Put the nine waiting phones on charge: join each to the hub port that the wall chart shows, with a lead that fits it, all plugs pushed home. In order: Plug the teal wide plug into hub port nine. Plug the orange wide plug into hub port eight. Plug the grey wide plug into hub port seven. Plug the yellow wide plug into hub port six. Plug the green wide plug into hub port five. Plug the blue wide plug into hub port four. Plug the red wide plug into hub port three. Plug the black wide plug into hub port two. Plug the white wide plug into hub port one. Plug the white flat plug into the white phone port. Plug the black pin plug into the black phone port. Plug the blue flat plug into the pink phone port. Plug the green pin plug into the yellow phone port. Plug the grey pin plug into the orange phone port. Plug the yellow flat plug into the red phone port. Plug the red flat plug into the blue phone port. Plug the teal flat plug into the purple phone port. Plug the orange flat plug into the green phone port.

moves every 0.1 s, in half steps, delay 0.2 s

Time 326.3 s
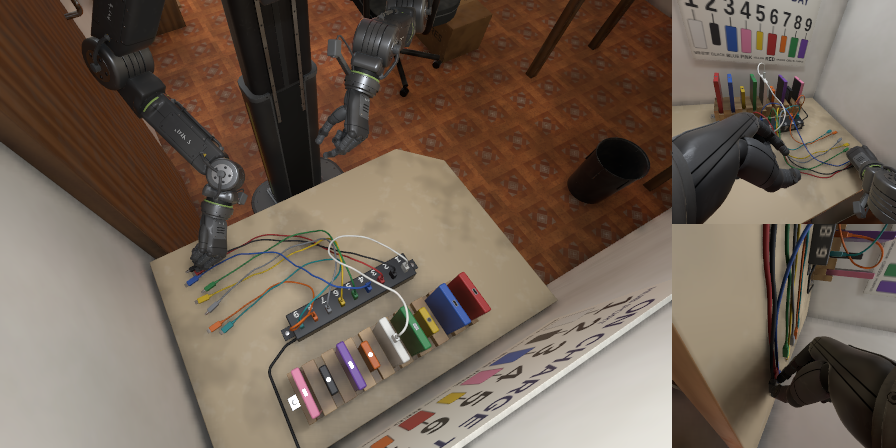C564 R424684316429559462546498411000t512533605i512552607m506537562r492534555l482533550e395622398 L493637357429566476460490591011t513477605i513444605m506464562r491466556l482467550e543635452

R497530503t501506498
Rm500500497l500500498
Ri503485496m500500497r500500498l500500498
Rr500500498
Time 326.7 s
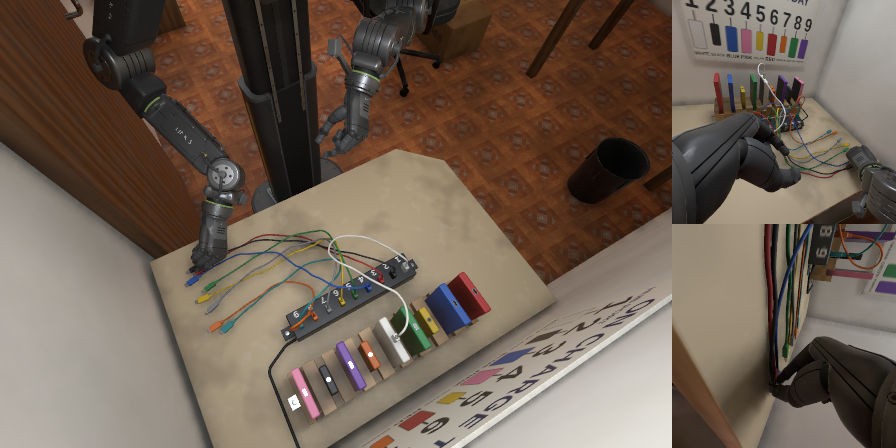C564 R424684316429558461546497411000t511534604i512551607m506537559r492534553l482533548e396622397 L493637357429566476460490591011t513477605i513444605m506464562r491466556l482467550e543635452

Rm500500498l500501498
hold
Rt502504499r500501499
Rt502507498i503482494
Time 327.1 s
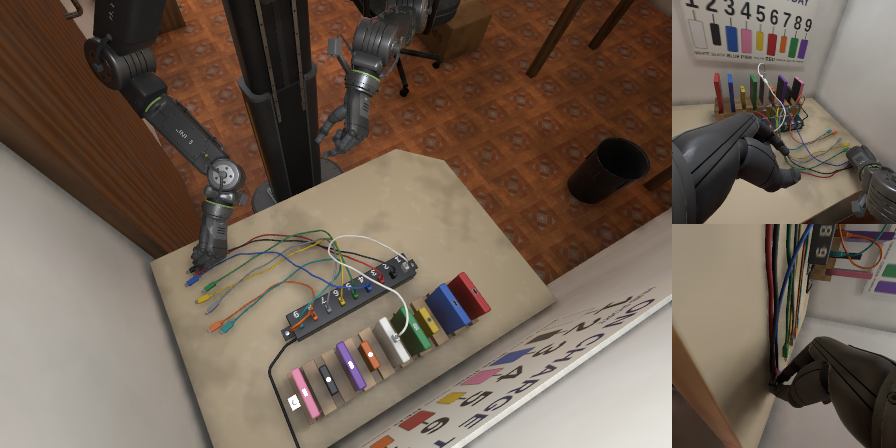C564 R424684316429558461546497411000t511535603i513550607m506537556r492534551l482533546e396622397 L493637357429566476460490591011t513477605i513444605m506464562r491466556l482467550e543635452

Rt503513495i504476491m500500499r500501499
R497526505t503513494i505474489m500500498r500501498l500501499
R497520505l500501498
R497514505m500501498r499501498
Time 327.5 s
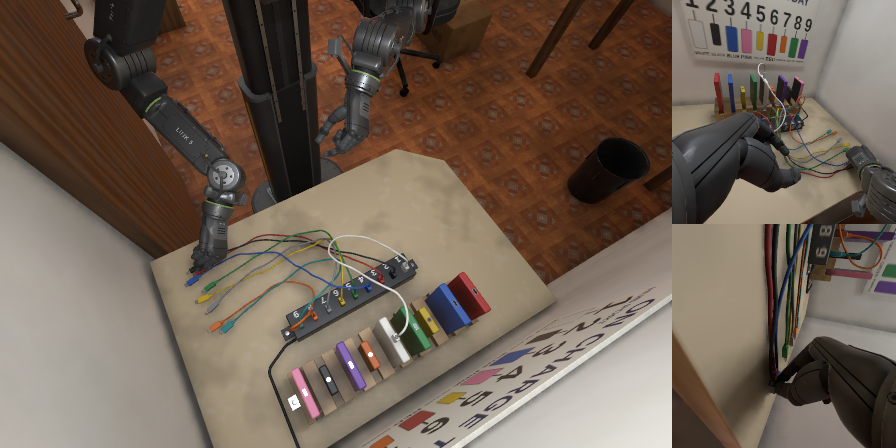C564 R424684316429558461546497411000t511538603i513549607m506537555r492535550l482534545e396623397 L493637357429566476460490591011t513477605i513444605m506464562r491466556l482467550e543635452

R495508505
R495498505
R495484505
R497478505
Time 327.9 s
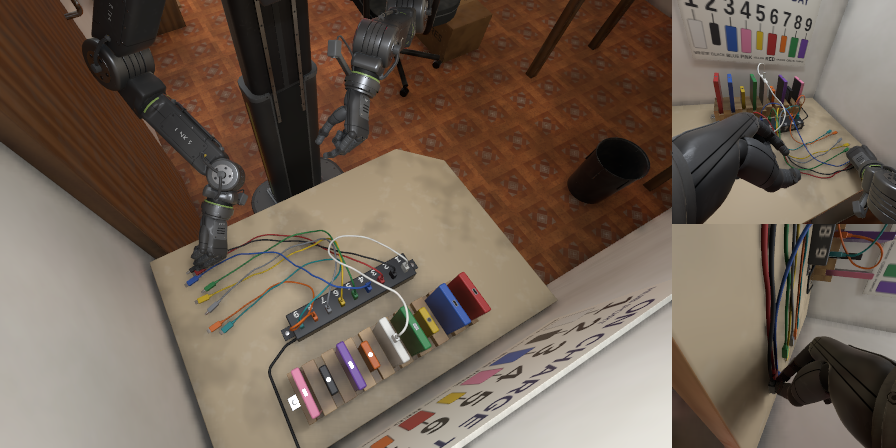C564 R424684316429559462546498411000t511538603i513547607m506538553r491536548l482535543e395622398 L493637356429566476460490591011t513477605i513444605m506464562r491466556l482467550e543635452

R499480504i504481491
Rr500500499
hold
hold
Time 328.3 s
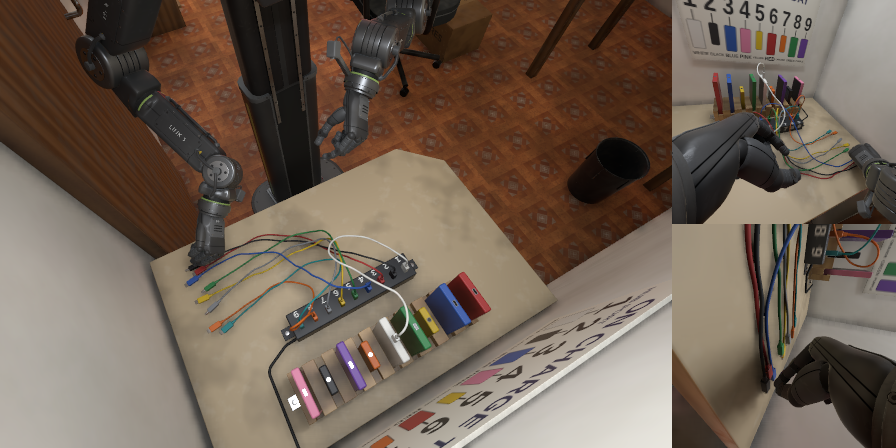C564 R424681316429560463546500411000t509538603i514542605m506538553r491536547l482535543e393621398 L493637356429566476460490591011t513477605i513444605m506464562r491466556l482467550e543635452

hold
hold
Rt505509497i503486494m500500498r500501499l500500499
Rt504502499i502493497
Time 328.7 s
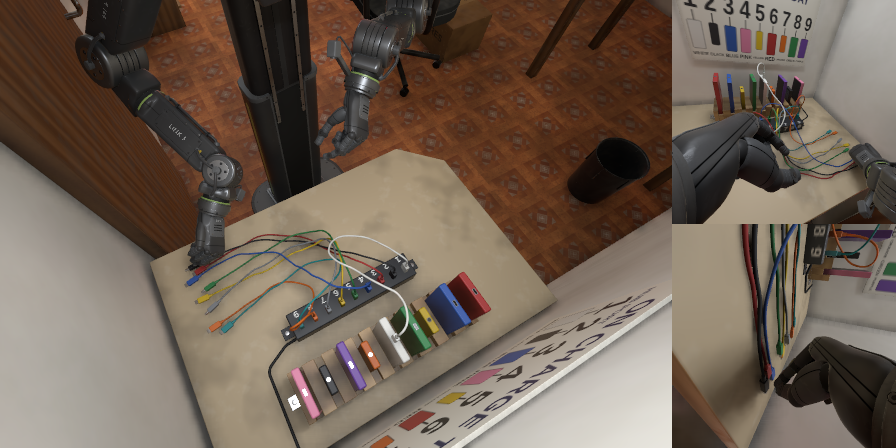C564 R424681316429560463546500411000t509538603i514542605m506538553r491536547l482535543e393621398 L493637356429566476460490591011t513477605i513444605m506464562r491466556l482467550e543635452

Rt503499500i501497499m500500501r500500501l501500500
Rt502493500i500505500m500499505r500500503l500499503
Rt501489501i499511501m500499509r500498507l500499505
Rt501490501i499511501m500500506r500498504l501498506
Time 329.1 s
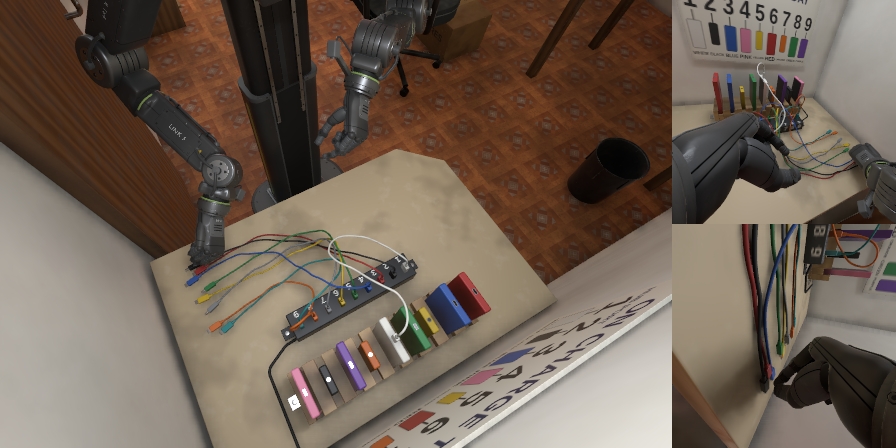C564 R424681316429560463546500411000t511535603i515543605m506538552r491536547l482535542e393621398 L493637356429566476460490591011t513477605i513444605m506464562r491466556l482467550e543635452

Rm499500505r500499503
Rm499500503r500500502
Ri499500499l500500502
Rr500500502
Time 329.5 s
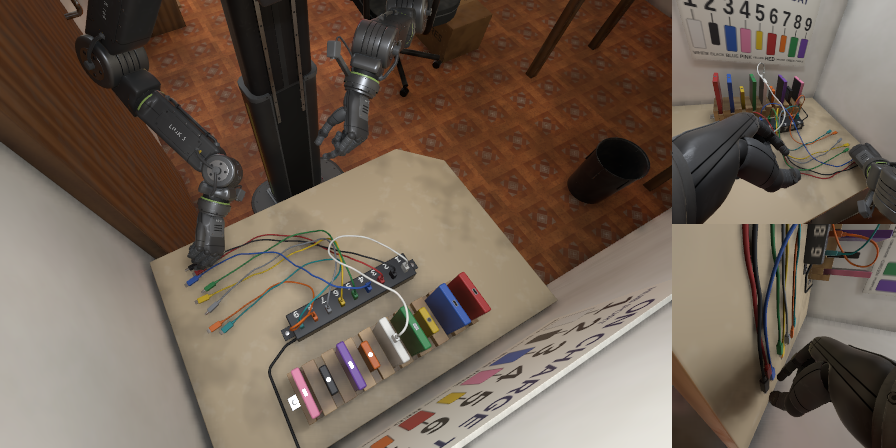C564 R424681316429560463546500411008t512525604i514554606m505537561r491534552l482533549e393621398 L493637356429566476460490591011t513477605i513444605m506464562r491466556l482467550e543635452

hold
Rt500501500
Rr500499501
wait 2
R490502494
R480504487
R470510483
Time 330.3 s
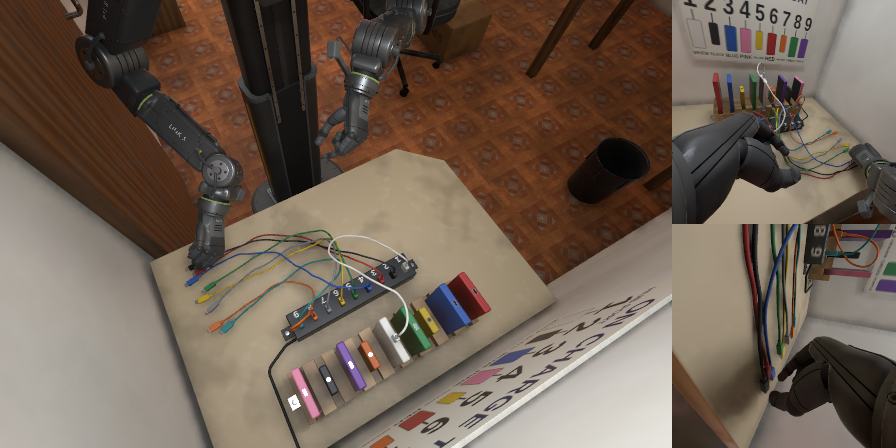C564 R424681316429560463546500411007t512525604i513554605m505537562r492533556l482533550e393621398 L493637356429566476460490591011t513477605i513444605m506464562r491466556l482467550e543635452

R470516483e489492484
R478520489
R490518494
R510512506
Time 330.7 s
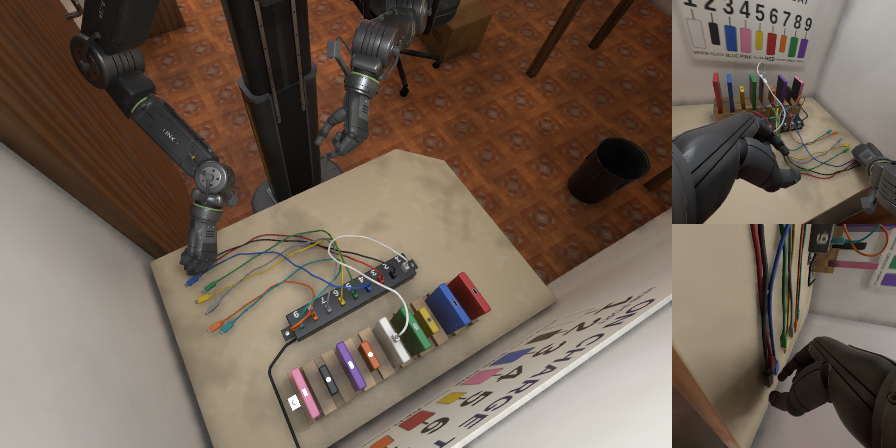C564 R419683313429560463546500411007t512525604i513554605m505537562r492533556l482533550e392620397 L493637356429566476460490591011t513477605i513444605m506464562r491466556l482467550e543635452

R525506516
R535500521
R535498521
hold
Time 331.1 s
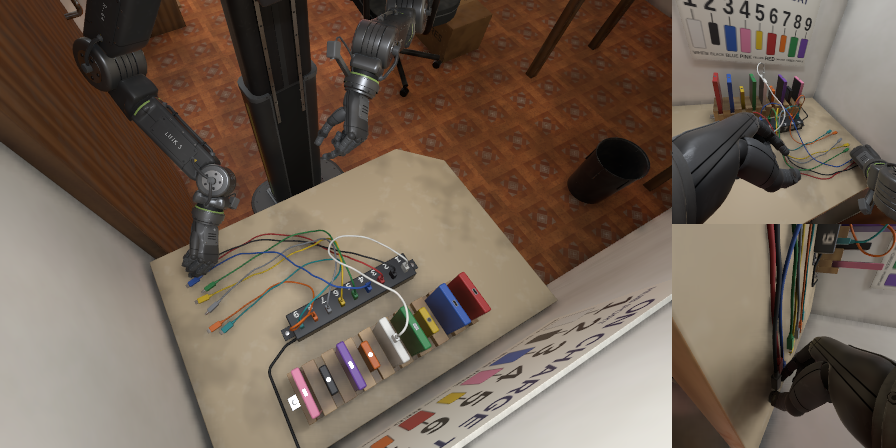C564 R420685314429560463546500411007t512525604i513553605m505537562r492533556l482533550e393620396 L493637356429566476460490591011t513477605i513444605m506464562r491466556l482467550e543635452

R508500506
hold
hold
hold
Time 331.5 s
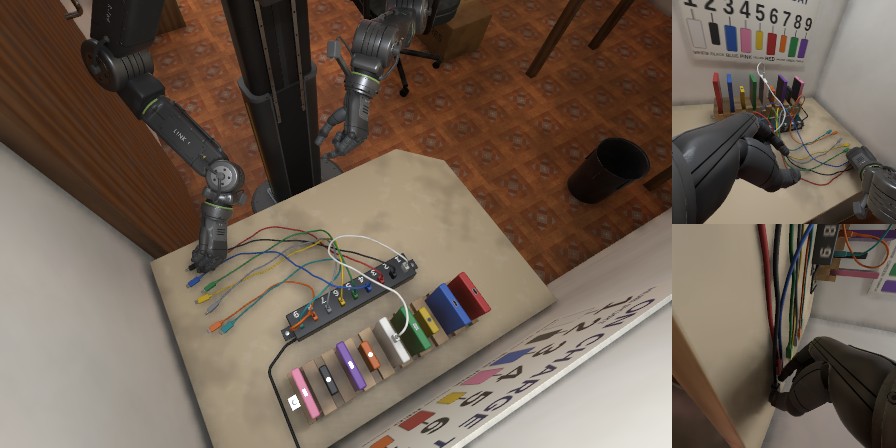C564 R424685316429560463546500411007t512525604i513554605m505537562r492533556l482533550e395622397 L493637356429566476460490591011t513477605i513444605m506464562r491466556l482467550e543635452

hold
R501500502500498500500
R501504502500496500500t500501500i500498500
Rt500503500i500496500
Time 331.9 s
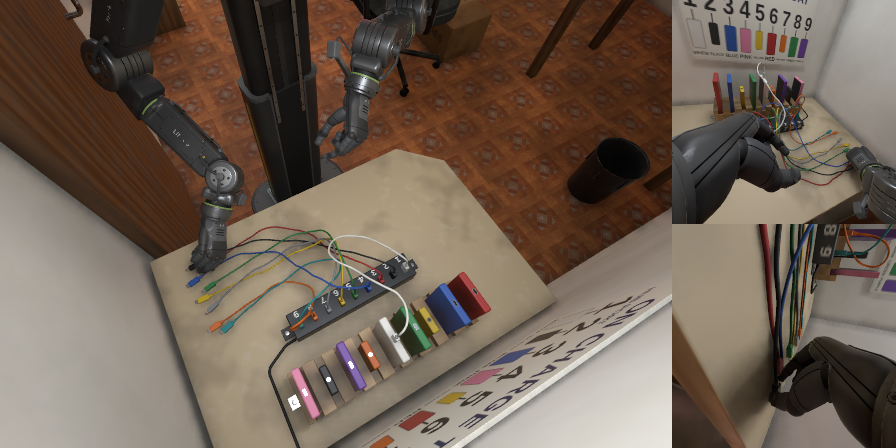C564 R424685316429560463546500411007t512525604i513554605m505537562r492533556l482533550e395622397 L493637356429566476460490591011t513477605i513444605m506464562r491466556l482467550e543635452

hold
Rt500503500i500495500
Rt500503501i501494500
Rt500503500i501492499
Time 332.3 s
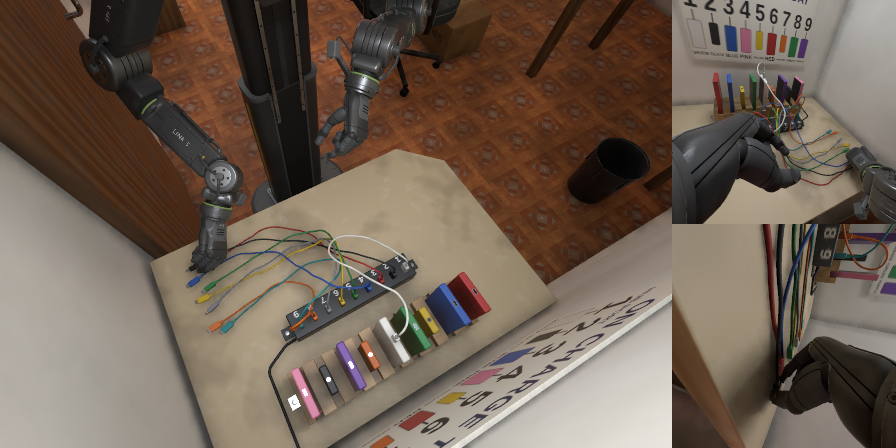C564 R424686316430560462548500412004t512528604i513552606m505537562r492533556l482533550e395622397 L493637356429566476460490591011t513477605i513444605m506464562r491466556l482467550e543635452

Rt500504500i501491499
Rt500505500
Rt500504499i501492497l500500499
Rt501506497i502490496m501500497r500500498l500500498
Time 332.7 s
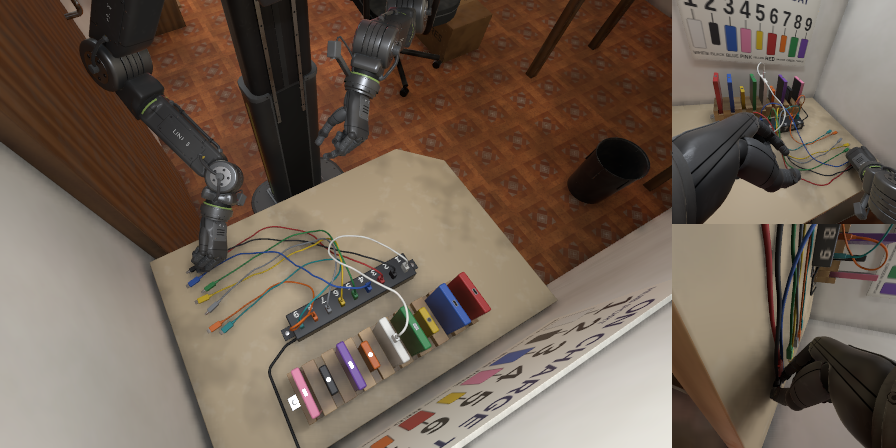C564 R424686316430560462548500412001t512530605i513550607m505537562r492533556l482533550e395622397 L493637356429566476460490591011t513477605i513444605m506464562r491466556l482467550e543635452

Rt501506497
R499506502t501509498i502488497r500500497l501500498
R499510502m500500497l501500498
R499514502
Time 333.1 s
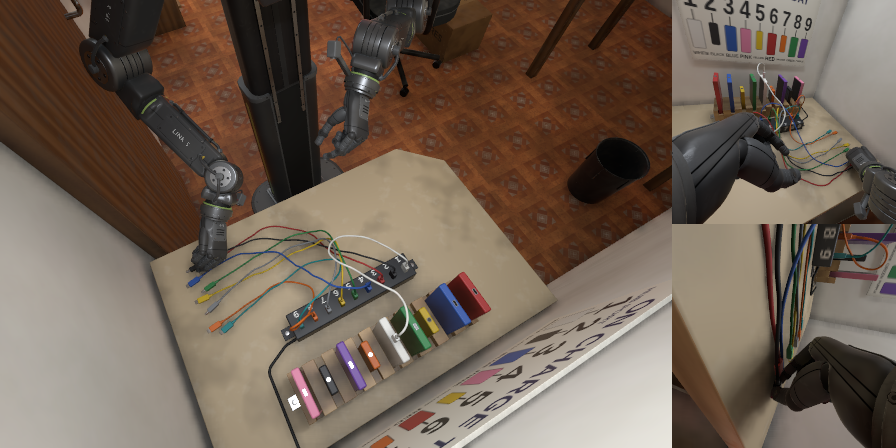C564 R424686316430560462548500412000t512531604i513549606m506537560r492533554l482533548e395622397 L493637356429566476460490591011t513477605i513444605m506464562r491466556l482467550e543635452

R499518502m500500497r500500498l500500498
hold
hold
hold
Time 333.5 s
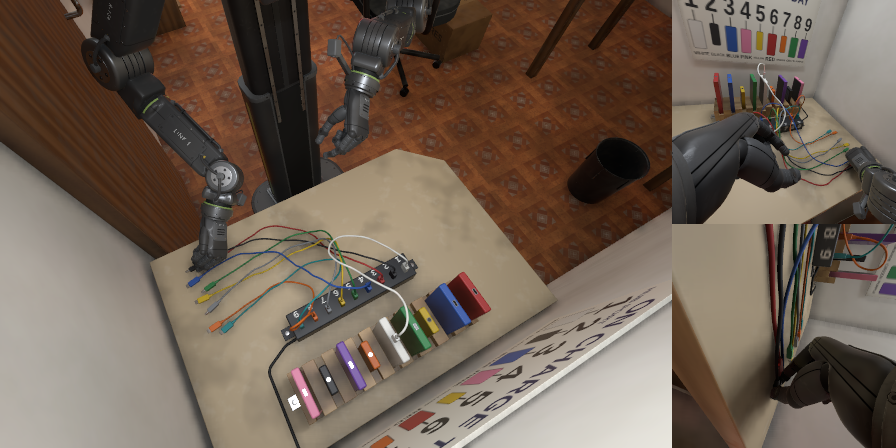C564 R424686316429559461548499412000t512531605i513548607m506537556r492533551l482533546e395622397 L493637357429566476460490591011t513477605i513444605m506464562r491466556l482467550e543635452

Rt501510497i502486496r500501499l500501499
Rt502515494i503481493
R499510502t503520492i505477490m500500499r500501499l500501499
R499506502i504477490m500500498r500501498l500501499
R501502504l500501498
